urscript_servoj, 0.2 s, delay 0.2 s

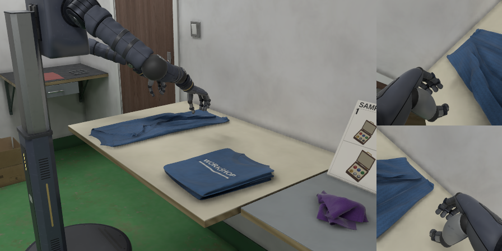R joints 38 42 -67 89 18 -45 55, 583 -210 927, 10 1 -100, 99 13 10, 36, tips 15 21 124, 21 72 126, 4 72 125, -12 73 122, -28 75 109. L joints 45 38 -77 88 17 -47 62, 585 164 929, 9 -2 -100, -98 15 -9, 36, tips 15 -22 124, 21 -72 126, 4 -72 126, -13 -73 122, -27 -75 109. Torso joints 899. Base. Camera -507 -1747 1489, 53 78 -32, 83 -56 -2
servoj([0.6632, 0.7347, -1.1615, 1.5500, 0.3159, -0.7798, 0.9561]) # right
rq_move(160) # right
set_thumb([0.015, 0.021, 0.124]) # right
set_index([0.021, 0.072, 0.126]) # right
set_middle([0.004, 0.072, 0.125]) # right
set_ring([-0.012, 0.073, 0.122]) # right
set_little([-0.028, 0.075, 0.109]) # right
servoj([0.7868, 0.6674, -1.3358, 1.5365, 0.2943, -0.8140, 1.0902]) # left
rq_move(160) # left
set_thumb([0.015, -0.022, 0.124]) # left
set_index([0.021, -0.072, 0.126]) # left
set_middle([0.004, -0.072, 0.126]) # left
set_ring([-0.013, -0.073, 0.122]) # left
set_little([-0.027, -0.075, 0.109]) # left
set_torso([0.899])
set_base([0.000, 0.000, 0.0000])

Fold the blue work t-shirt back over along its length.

servoj([0.6571, 0.7440, -1.1590, 1.5693, 0.3081, -0.7863, 0.9642]) # right
rq_move(159) # right
set_index([0.021, 0.073, 0.126]) # right
set_middle([0.004, 0.073, 0.125]) # right
set_ring([-0.012, 0.073, 0.121]) # right
servoj([0.7830, 0.6754, -1.3343, 1.5562, 0.2859, -0.8231, 1.0975]) # left
rq_move(158) # left
set_thumb([0.015, -0.021, 0.125]) # left
set_middle([0.005, -0.073, 0.125]) # left
set_ring([-0.012, -0.073, 0.122]) # left
set_base([0.079, -0.001, -0.0204])
